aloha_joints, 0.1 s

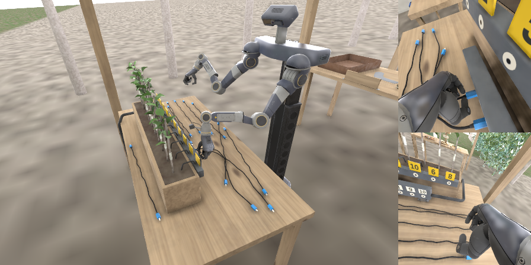R joints 32 51 42 85 7 -110 -38, 425 -534 223, 11 28 -95, 94 -34 1, 16, tips 17 25 107, 17 69 108, 6 43 74, -10 40 66, -21 39 60. L joints 1 50 -36 48 3 -89 130, 637 146 49, 34 -28 -90, 11 -94 33, 2, tips 16 -35 105, 18 -60 107, 6 -44 74, -10 -41 66, -21 -39 59. Torso joints 687. Base. Camera 990 1062 854, -30 -78 -55, -92 39 -5
[0.023, 0.868, -0.626, 0.841, 0.055, -1.556, 2.264, 0.02, 0.016, -0.035, 0.105, 0.018, -0.060, 0.107, 0.006, -0.044, 0.074, -0.010, -0.041, 0.066, -0.021, -0.039, 0.059, 0.561, 0.883, 0.733, 1.488, 0.114, -1.921, -0.660, 0.16, 0.017, 0.025, 0.107, 0.017, 0.069, 0.108, 0.006, 0.043, 0.074, -0.010, 0.040, 0.066, -0.021, 0.039, 0.060, 0.687, 0.000, 0.000, 0.000]

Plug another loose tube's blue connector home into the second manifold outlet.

[0.050, 0.839, -0.628, 0.930, 0.043, -1.598, 2.252, 0.26, 0.024, -0.016, 0.108, 0.016, -0.071, 0.107, 0.006, -0.044, 0.073, -0.010, -0.041, 0.066, -0.021, -0.039, 0.059, 0.563, 0.882, 0.734, 1.493, 0.117, -1.926, -0.662, 0.17, 0.017, 0.025, 0.107, 0.017, 0.069, 0.108, 0.006, 0.043, 0.074, -0.010, 0.040, 0.066, -0.021, 0.039, 0.060, 0.687, 0.001, 0.000, -0.001]
